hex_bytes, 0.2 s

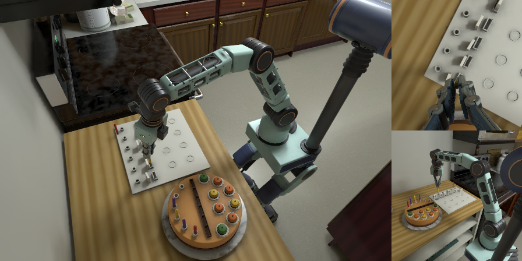R -156 718 540, -19 98 8, 43 0 90, 8. Base. Camera 1759, 1 75 66, 100 -1 0

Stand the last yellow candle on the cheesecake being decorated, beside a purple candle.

5AD6B77038098137E3F58800800800
